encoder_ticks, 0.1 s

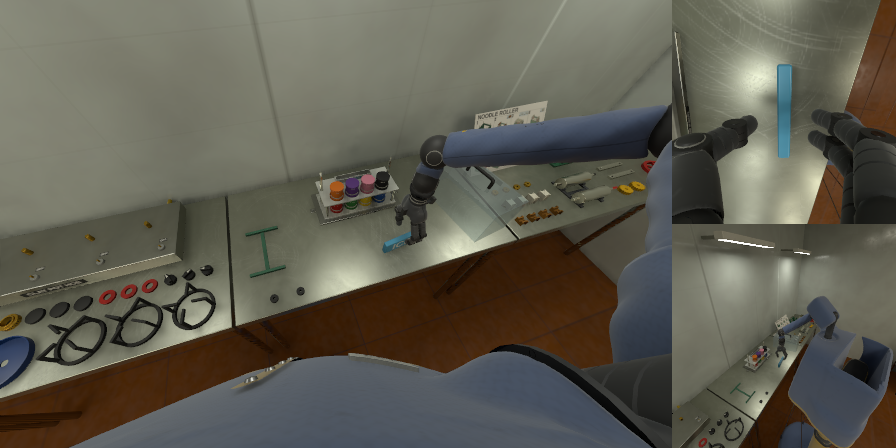R joints 88 49 -116 111 -65 -11 -49, 648 -300 107, -1 0 -100, -94 -34 1, 66, tips 0 -45 177, 15 44 178, -15 43 178. Torso joints 929. Base. Head -2 54. Camera 131 -11 885, 58 -2 -81, -4 -100 0
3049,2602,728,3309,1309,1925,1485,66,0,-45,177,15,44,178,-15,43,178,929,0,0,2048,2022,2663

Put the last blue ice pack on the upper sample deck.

3039,2598,724,3304,1322,1915,1445,46,0,-35,177,15,34,178,-15,34,178,929,0,0,2048,2021,2663
